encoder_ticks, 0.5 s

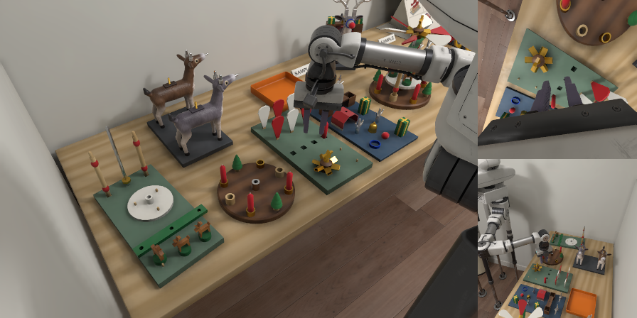R joints 64 81 -88 120 -97 96 -94, 661 -27 125, 0 0 -100, 51 86 0, 28. Torso joints 671. Base. Camera 43 370 679, 71 -22 -67, -33 -94 -4
2774,2966,1043,3412,939,3139,978,28,671,0,0,2048

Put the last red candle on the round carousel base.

2786,2961,1037,3242,919,3109,797,28,672,0,0,2048
